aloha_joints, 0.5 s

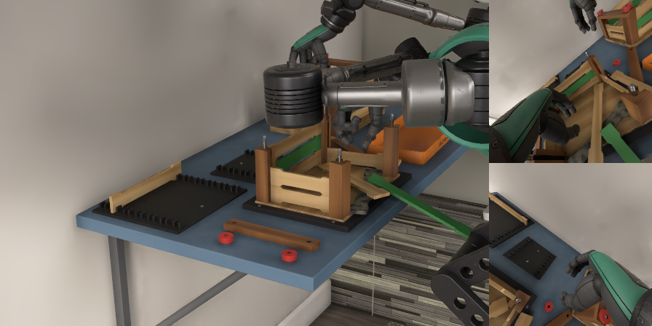R joints 84 52 -60 100 67 -79 41, 588 -191 181, -9 11 -99, 99 9 -8, 38, tips 15 20 124, 24 73 125, 7 73 125, -10 40 66, -22 39 59. L joints 98 27 -91 137 46 -103 104, 377 -4 127, 9 1 -100, -100 1 -9, 22, tips 15 -28 124, 23 -65 125, 6 -65 125, -10 -40 66, -21 -39 60. Torso joints 193. Base. Camera -284 1435 667, 51 -79 -35, -84 -54 -3
[1.708, 0.478, -1.586, 2.387, 0.802, -1.804, 1.812, 0.23, 0.015, -0.028, 0.124, 0.023, -0.065, 0.125, 0.006, -0.065, 0.125, -0.010, -0.040, 0.066, -0.021, -0.039, 0.060, 1.468, 0.907, -1.044, 1.752, 1.170, -1.382, 0.714, 0.39, 0.015, 0.020, 0.124, 0.024, 0.073, 0.125, 0.007, 0.073, 0.125, -0.010, 0.040, 0.066, -0.022, 0.039, 0.059, 0.193, 0.000, 0.000, 0.000]

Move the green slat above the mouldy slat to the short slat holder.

[1.706, 0.478, -1.589, 2.387, 0.799, -1.803, 1.813, 0.23, 0.015, -0.029, 0.124, 0.023, -0.066, 0.125, 0.006, -0.065, 0.125, -0.010, -0.040, 0.066, -0.021, -0.039, 0.060, 1.321, 1.281, -0.947, 2.090, 1.423, -1.332, 0.901, 0.39, 0.015, 0.020, 0.124, 0.024, 0.073, 0.125, 0.006, 0.073, 0.125, -0.010, 0.040, 0.066, -0.021, 0.039, 0.059, 0.193, 0.000, 0.000, 0.000]
